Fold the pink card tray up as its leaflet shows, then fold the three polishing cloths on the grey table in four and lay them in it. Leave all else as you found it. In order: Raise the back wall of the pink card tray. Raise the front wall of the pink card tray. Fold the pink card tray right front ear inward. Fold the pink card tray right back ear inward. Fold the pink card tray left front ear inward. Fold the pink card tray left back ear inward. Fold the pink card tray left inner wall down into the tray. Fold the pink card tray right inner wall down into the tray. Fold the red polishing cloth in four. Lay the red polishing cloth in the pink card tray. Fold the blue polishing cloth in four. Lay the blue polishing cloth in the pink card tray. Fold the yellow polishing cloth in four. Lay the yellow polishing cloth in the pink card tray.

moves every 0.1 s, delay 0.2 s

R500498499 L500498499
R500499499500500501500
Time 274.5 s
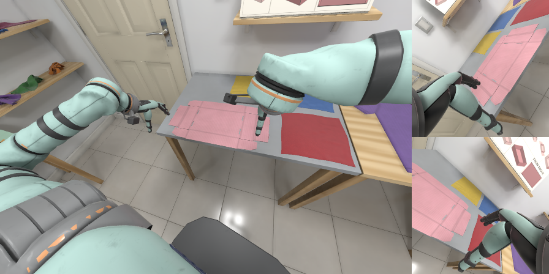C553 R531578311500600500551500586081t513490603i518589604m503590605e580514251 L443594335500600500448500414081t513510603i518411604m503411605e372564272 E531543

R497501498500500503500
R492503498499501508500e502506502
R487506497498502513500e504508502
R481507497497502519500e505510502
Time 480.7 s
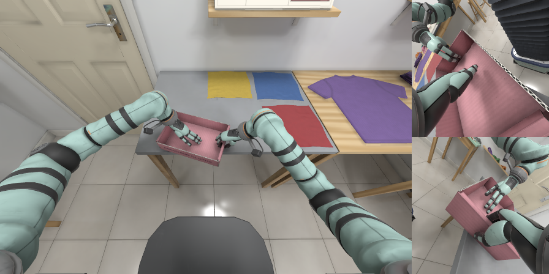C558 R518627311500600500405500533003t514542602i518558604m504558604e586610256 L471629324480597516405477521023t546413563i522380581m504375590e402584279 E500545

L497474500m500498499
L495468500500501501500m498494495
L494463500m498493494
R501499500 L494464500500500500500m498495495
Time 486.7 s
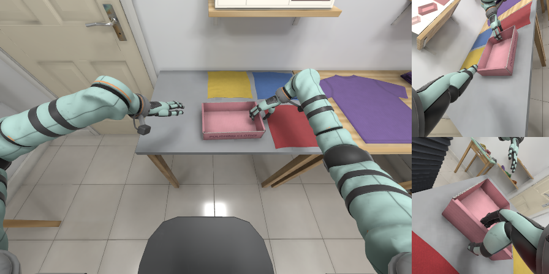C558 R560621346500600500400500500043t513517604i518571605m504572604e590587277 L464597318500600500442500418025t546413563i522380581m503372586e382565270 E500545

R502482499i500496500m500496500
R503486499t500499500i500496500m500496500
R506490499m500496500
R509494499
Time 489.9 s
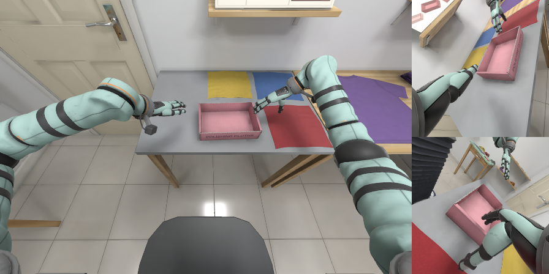C558 R565611345500600500400500500081t513488602i519596601m503594603e594582278 L466598319501600501447501415025t546413563i522380581m503372586e385566273 E500545

R496491493501515501500 L508500502501495500500
R494491491500516502500 L508500502502495500500
R492492490500517502500 L508501502502494500500
R491493489501517502500 L508501502501494500500
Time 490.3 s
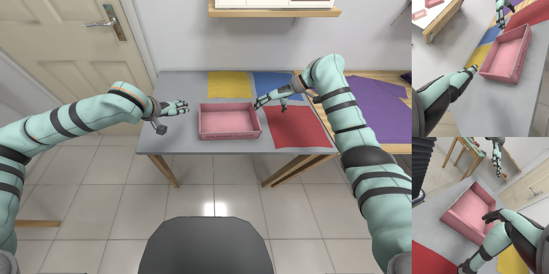C558 R564607344499600501402499518081t513484600i518595601m503596602e598584273 L470598320501600503455503411025t546413563i522380581m503372586e388567276 E500545

R491493488501517501500 L508500502501495499500
R490494488500516501500e504510488 L508500501502495499500
R489496489500516502500 L507501501502494500500
R490497490500517502500 L507501502501494500500
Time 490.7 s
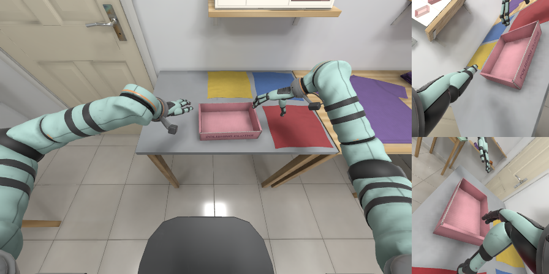C558 R560604340498600502410497543081t513484600i518595601m503596602e603588266 L473599322501600505463505407025t546413563i522380581m503372586e393569279 E500545

R491497491501517502500 L508500502501495499500
R491498492501516501500 L508500502502495499500
R490498492501516501500 L508501502502494500500
R490498492502516501500 L508501502501494500500
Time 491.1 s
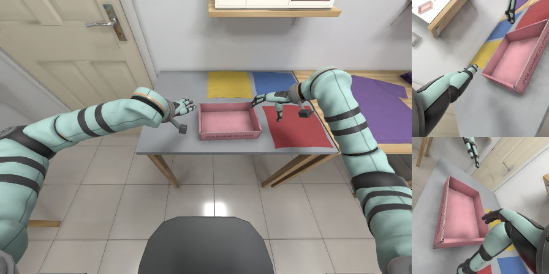C558 R556603336496600504424495565081t513484600i518595601m503596602e605591261 L477600323502600507471507405025t546413563i522380581m503372586e397571282 E500545

R490499493502517501500e495509495 L507501502501495500500
R490499493501517501500e493509498 L507500502502495500500
R490499493501516500500 L508500502502495499500
R490499493501516500500 L508501502501494499500
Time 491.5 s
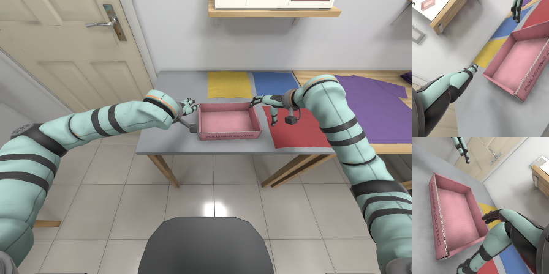C558 R551603333496600507443492582081t513484600i518595601m503596602e605594258 L480601325501600509480509403025t546413563i522380581m503372586e402572284 E500545

R489498494502517501500 L508501502501494500500
R488498494502517501500 L507500502502494500500
R489498494502516501500 L507500502502495499500
R489498495502516500500 L507500501501495499500
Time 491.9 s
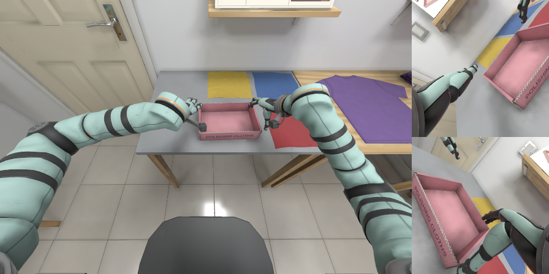C558 R547603330497599510466490593081t513484600i518595601m503596602e602597258 L484602326501599511488511401025t546413563i522380581m503372586e408573287 E500545

R490499495501515500500 L507500501501495500500
R491499496501512501500 L506500501501496500500
R493498497501509501500 L504500501501497500500
R496498498501506500500 L502499500501498500500
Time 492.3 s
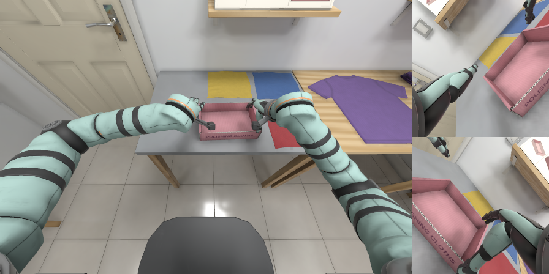C558 R543603329499599513490487599081t513484600i518595601m503596602e597600261 L487603327500599513496513401025t546413563i522380581m503372586e413574289 E500545

R497499498500503499500 L501499499
R498499498
R499498498500501500500
hold
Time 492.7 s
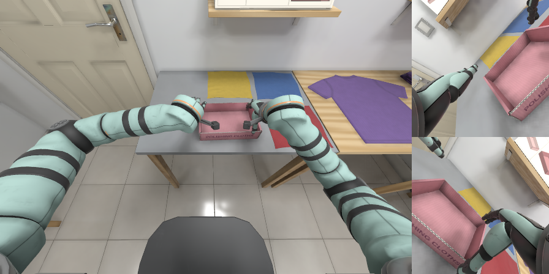C558 R541603328500599514500486599081t513484600i518595601m503596602e593601262 L489603328500599514499514401025t546413563i522380581m503372586e415575289 E500545

hold
Li500500501
Lt509506503i499504505m500501502
Lt519527517i498513513m500510510
Lt512552532i497521518m500521516
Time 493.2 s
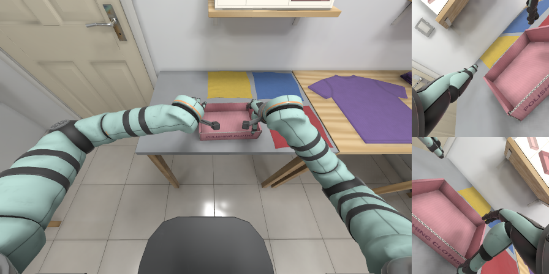C558 R540603328500599514500486599081t513484600i518595601m503596602e593601262 L489603328500599514499514401025t546413563i522380581m503372586e415575289 E500545

Lt483572538i497526517m500532516
Lt451574526m500529510
hold
Lt471527499i499502501
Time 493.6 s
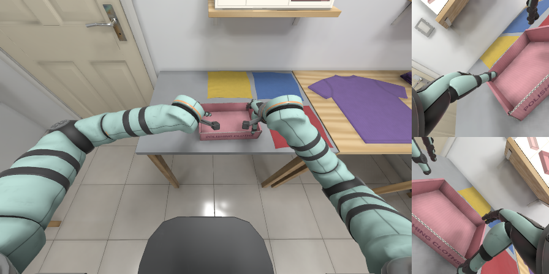C558 R540603328500599514500486599081t513484600i518595601m503596602e593601262 L489603328500599514499514401051t561459593i519400599m503392601e415575289 E500545

Lt488510497
hold
Rt500500501i500499501
Rt500502502i500497502m500498501
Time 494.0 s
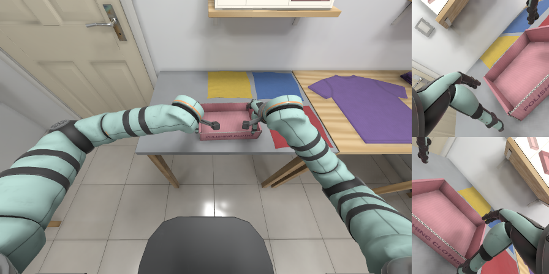C558 R541603328500599514500486599081t513484600i518595601m503596602e593601262 L489603328500599514499514401081t515509604i518412605m503410605e415575289 E500545

Rt500504502i500495502m500496502
Rt500505503i500495503m500495503
Rm500496502
hold
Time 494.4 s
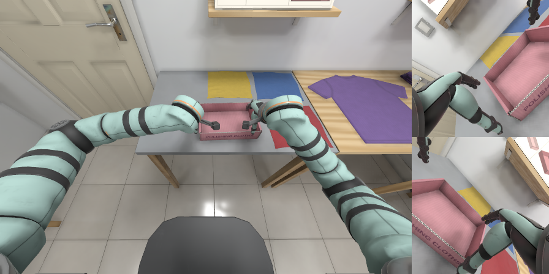C558 R541603328500599514500486599081t512485601i518592603m503594603e593601262 L489603328500599514499514401081t513510603i518411604m503410605e415575289 E500545

hold
hold
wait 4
B500498500
B501492500
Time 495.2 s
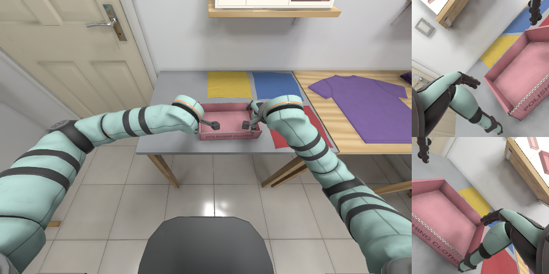C558 R540603328500599514500486599081t512489603i518589604m503590605e593601262 L489603328500599514499514401081t513510603i518411604m503410605e415575289 E500545

B503482500
B505471500
B507461500
B508453500
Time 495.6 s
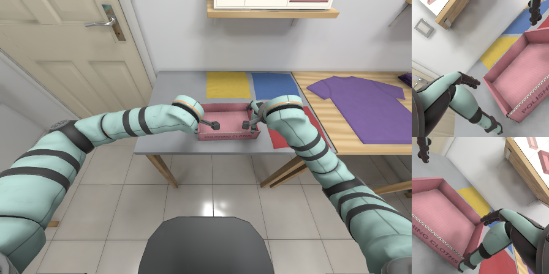C558 R541603328501599514500486599081t512489603i518589604m503590605e595602263 L489603328501599514499514401081t513510603i518411604m503410605e417575290 E500545

B509447500
B510441499
L500498499 B511437499
B511435500
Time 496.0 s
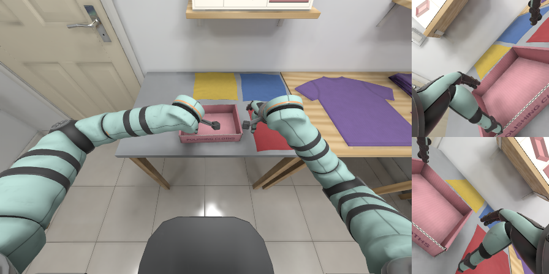C558 R541603328500599514500486599081t512489603i518589604m503590605e593601262 L489603328500599514499514401081t513510603i518411604m503410605e415575289 E500545

R501499500 B511434500
B511435500
B510438500
B509443499
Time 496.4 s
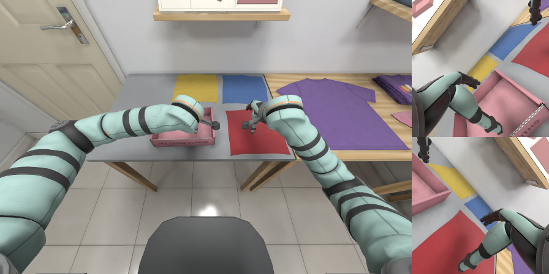C558 R540603328500599514500486599081t512489603i518589604m503590605e593601262 L489603328500599514499514401081t513510603i518411604m503410605e415575289 E500545

B509449499
B508456500
B506464500
B504474500
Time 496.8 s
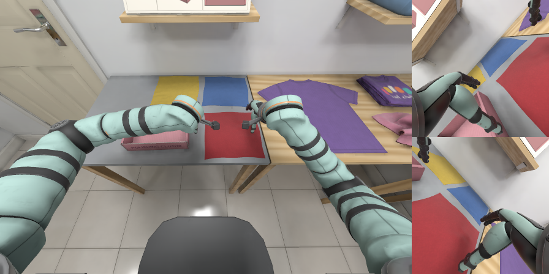C558 R540603328500599514500486599081t512489603i518589604m503590605e592601263 L488603328500599514499514401081t513510603i518411604m503410605e414575289 E500545

B503484500
hold
hold
hold
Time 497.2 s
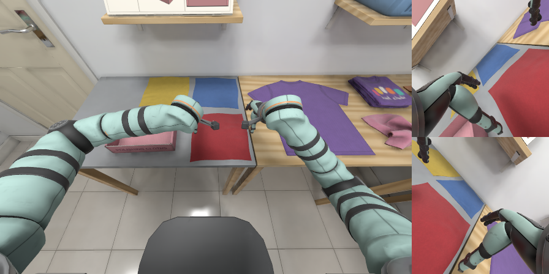C558 R540603328500599514500486599081t512489603i518589604m503590605e591601263 L488603328500599514499514401081t513510603i518411604m503410605e413575289 E500545

hold
hold
R501502499t500506501i500496501m500498500 L501502499t500495502i500502501m500502500
R499506500499500500500t500512501i500488501m500492500 L500506500499500500500t500488501i500507501m500507500
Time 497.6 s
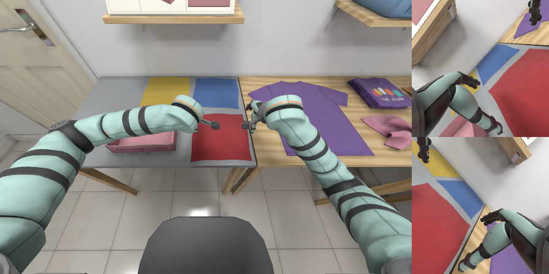C558 R541603328500599514500486599081t512489603i518589604m503590605e593601263 L489603328500599514499514401081t513510603i518411604m503410605e416575289 E500545

R497512500498500500500t500516501i500484501m500487500 L499512500498500500500t500484501i500512501m500512500
R497517500498500500500t500514500i500487500m500487500 L499517500498500500500i500512500m500512500
R498519501498500500500t500511500i500489500m500487500 L500519501497500500500t500490500i500511500m500512500
R498519501497500500500t500506500i500494500m500489500 L501518501497500500500t500495500i500510500m500511500
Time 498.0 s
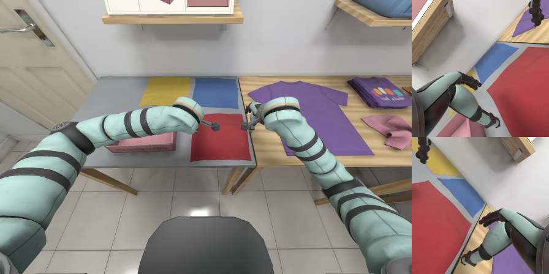C558 R540608328500599512500488599063t513503604i518575605m503580605e593603261 L489608328500599512499512401064t513497605i518421606m504420605e415578288 E500545

R498518500497500500500t500504500i500496500m500495500 L500517500497500500500t500495500i500504500m500505500
R498516500497500500500t500503500m500500501 L499516500497500500500t499500500i501500500
R499514500497499500500t501512499i500493500m500498500 L499515500498500500500t500489499i500505499m500503499
R499513500497499500500t500503500i500498500m500498500 L500513500498500499500t500499500i500502500m500502500
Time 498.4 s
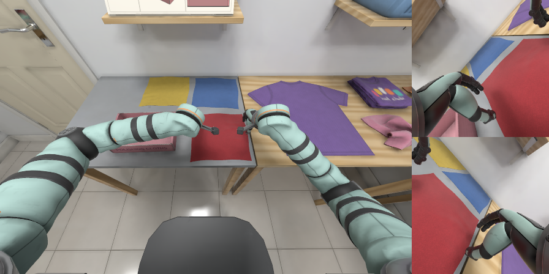C558 R539616329500600508501492600045t513511604i518568605m503569605e592604259 L489616329500600508499508400047t513490605i517431606m504430605e415580287 E500545

R500511499t500497500i500501500 L500511499498500500500t501490499i500507500m500505500
R500510499 L500509499t500504500i500499500m500501500
R500509499 L500508499
R499508499i500501500 L500508499t500505500m500499500
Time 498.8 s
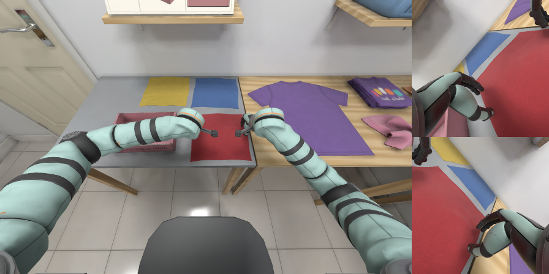C558 R539622329500600504500496600038t513515604i518565605m504567605e592605258 L489622329500600504500504400039t513485604i518434605m504433605e416583286 E500545

R499506499 L499506499
R500504499 L499504499
R500502499 L500503499
R499501499 L500501499
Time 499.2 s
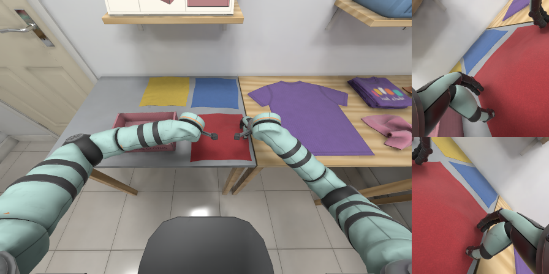C558 R539627329500600504500496600043t513511604i518567605m504567605e592607256 L489627329499600504500504400042t513488604i518433605m504433605e416585285 E500545

hold
hold
hold
R500499499 L500500499
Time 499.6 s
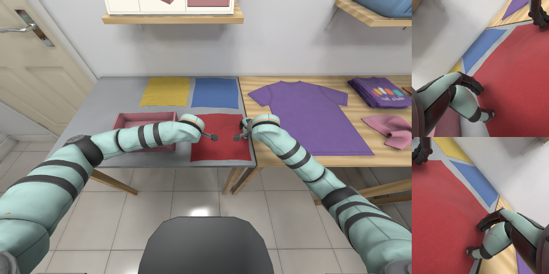C558 R539628329500600504500496600043t513511604i518567605m504567605e592607256 L489628329499600504499504400043t513488604i518433605m504433605e416585285 E500545

R500501499 L500501499
R500503499 L499503499
R499503499 L499504499
R499502499 L499503499
R499502499 L499502498
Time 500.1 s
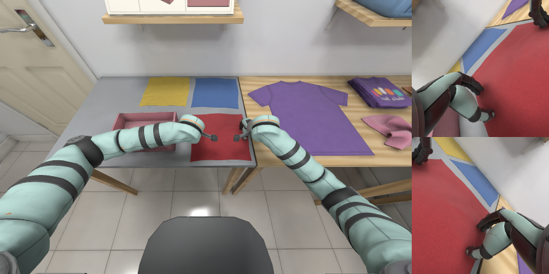C558 R539629329500600504500496600043t513511604i518567605m504567605e592607256 L489629329499600504500504400043t513488604i518433605m504433605e416586284 E500545

hold
hold
Lt499502501
L500502500500500500500
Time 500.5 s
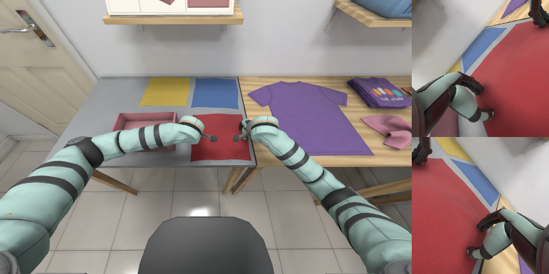C558 R539630330500600504500496600043t512512604i518567605m504567605e592607256 L489630330499600504500504400041t513487604i518433605m504433605e416586285 E500545

Rt502500501 Lt499503501
Rt501503501i500497500m500497500 Lt500498500i500503500m500502500
Rt501505500i500495500m500495500 Lt500496500i500505500m500505500
Rt501505500i500495500m500495500 Lt500495500
